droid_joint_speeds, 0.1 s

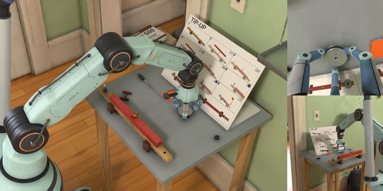R joints -10 41 73 -2 56 -51, 579 100 16, 0 0 -100, 48 88 0, 46, tips 0 -30 147, 28 16 147, -27 15 147. Torso joints 145. Base. Camera 1 -1025 1274, 24 69 -68, 94 -33 0

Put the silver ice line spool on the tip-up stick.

[0.00, 0.00, 0.00, 0.00, 0.00, 0.00, 0.78, 0.000, 0.010, -0.008, 0.000, 0.000, 0.000, 0.000, 0.000, 0.000, 0.000, 0.000, 0.000, 0.00]
